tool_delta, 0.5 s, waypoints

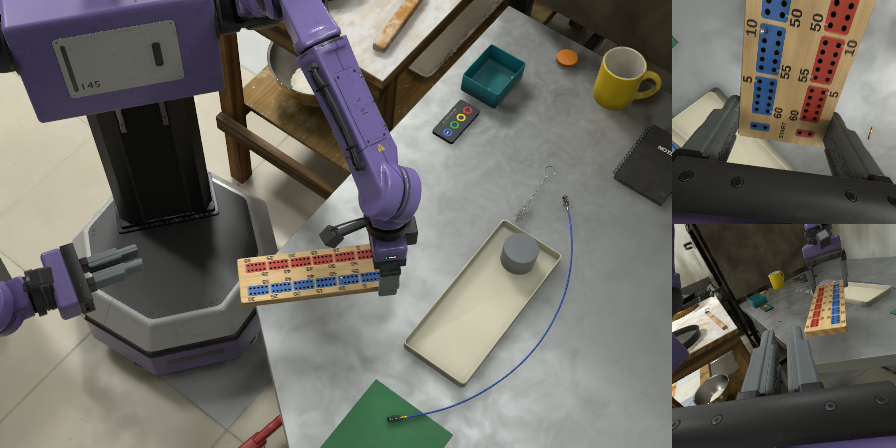R -292 1289 726, 90 7 42, 41 15 -90, 13. L 87 1376 769, 1 100 0, -13 0 99, 80. Camera 1485, 1 85 52, 100 -1 0

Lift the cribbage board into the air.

R505568602474506491500 L516445483501501559490
